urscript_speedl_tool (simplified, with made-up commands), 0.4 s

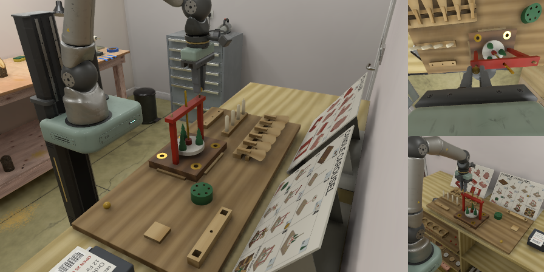R -17 303 852, 1 100 3, -48 3 -88, 17. Base. Camera 1381, -1 48 88, 100 1 0

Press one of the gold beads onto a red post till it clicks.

speedl(in_tool([0.002, 0.002, 0.014, 0.00, 0.00, 0.00]), a=5)
rq_move(255)
set_base([0.000, 0.000, 0.000])
